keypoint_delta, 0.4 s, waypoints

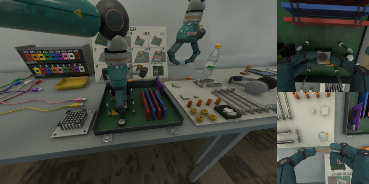R 194 120 420, 0 100 1, -99 0 -12, 31, tips 0 -24 129, 12 24 131, -12 24 131. L -57 215 247, -1 100 0, 13 0 -99, 28, tips 0 24 129, 12 -21 130, -12 -21 131. Base. Head -8 33. Camera 235, 0 54 84, 100 0 0

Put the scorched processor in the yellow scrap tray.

R500500500505500500496500498t500500500i500500500m500500500 L500488500498500515502500485t500493497i500504499m500504499 B500500500 E502498
